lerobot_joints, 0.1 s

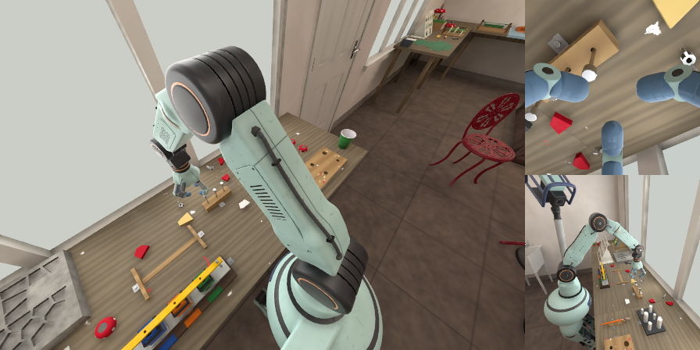R joints -7 30 100 -3 45 -13, 494 58 133, -2 -2 -100, 92 38 -2, 40, tips 0 -27 132, 24 14 132, -24 14 133. Torso joints 298. Base. Camera 24 155 725, 44 -45 -78, -72 -70 0
{"j1.pos": -7.1, "j2.pos": 30.0, "j3.pos": 99.8, "j4.pos": -2.6, "j5.pos": 45.1, "j6.pos": -13.4, "grip.pos": 28, "thumb_x.pos": 0.0, "thumb_y.pos": -27.5, "thumb_z.pos": 132.3, "index_x.pos": 24.0, "index_y.pos": 13.8, "index_z.pos": 132.1, "middle_x.pos": -24.4, "middle_y.pos": 14.0, "middle_z.pos": 132.8, "t1.pos": 298.4, "forward.pos": 0.0, "left.pos": 0.0, "turn_left.pos": 0.0}

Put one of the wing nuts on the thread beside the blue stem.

{"j1.pos": -3.0, "j2.pos": 34.5, "j3.pos": 92.2, "j4.pos": -2.0, "j5.pos": 47.5, "j6.pos": -13.1, "grip.pos": 28, "thumb_x.pos": 0.0, "thumb_y.pos": -27.6, "thumb_z.pos": 132.3, "index_x.pos": 23.2, "index_y.pos": 13.1, "index_z.pos": 132.1, "middle_x.pos": -24.0, "middle_y.pos": 13.5, "middle_z.pos": 132.7, "t1.pos": 298.4, "forward.pos": 0.0, "left.pos": 0.2, "turn_left.pos": 0.0}
